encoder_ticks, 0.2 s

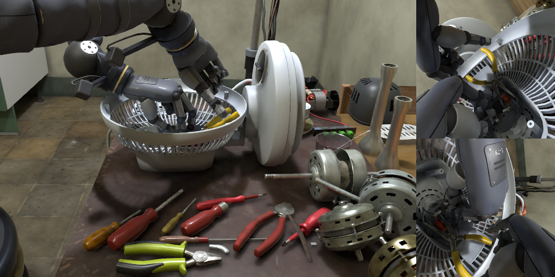R joints 82 8 -86 59 75 -52 -56, 704 29 116, 59 -21 -78, -4 96 -29, 66, tips 15 -8 124, 15 101 125, 7 43 74, -10 40 66, -21 39 60. L joints 92 21 -124 97 -164 62 -69, 632 59 49, 40 2 -92, -92 8 -39, 0, tips 14 -39 122, 23 -49 124, 6 -58 125, -10 -41 60, -22 -40 55. Torso joints 351. Camera 666 -646 396, 3 89 -45, 100 -2 2
2981,2144,1069,2724,2906,1458,1407,66,15,-8,124,15,101,125,7,43,74,-10,40,66,-21,39,60,3089,2283,635,3153,183,2756,1266,0,14,-39,122,23,-49,124,6,-58,125,-10,-41,60,-22,-40,55,351

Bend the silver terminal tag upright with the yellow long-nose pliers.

2976,2138,1071,2706,2911,1462,1393,65,15,-8,124,15,101,125,7,43,74,-10,40,66,-21,39,60,3076,2279,630,3139,185,2744,1268,0,16,-38,123,23,-48,124,6,-52,123,-11,-41,60,-21,-40,55,351
